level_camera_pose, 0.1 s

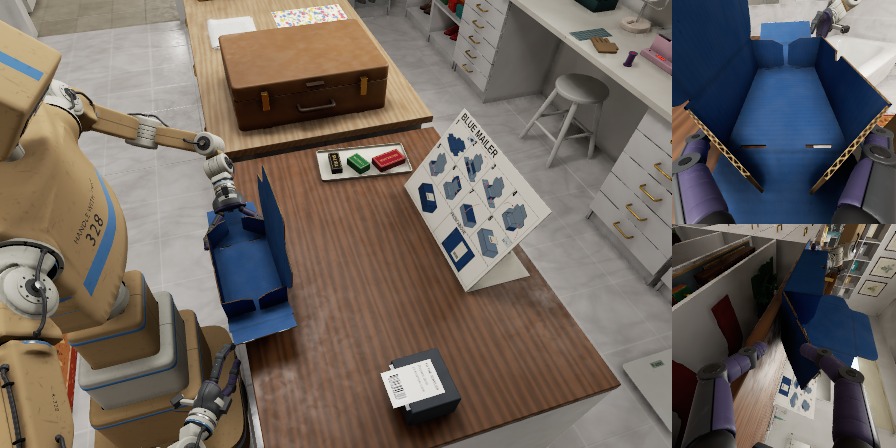R -225 967 461, 22 21 95, -9 -97 23, 38, tips 0 -28 146, 0 27 146. L -261 977 812, 33 38 -86, -93 0 -36, 126, tips 0 89 136, 0 -86 138. Base. Camera 1865, 0 75 67, 100 -1 0
R444742365522521595491403523038t500500500i500500500 L435744453533538414407500464126t500500500i500500500 B500500500

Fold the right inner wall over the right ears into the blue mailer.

R446740370514526596490404527047t500495500i500506500 Lt500494504i500511505
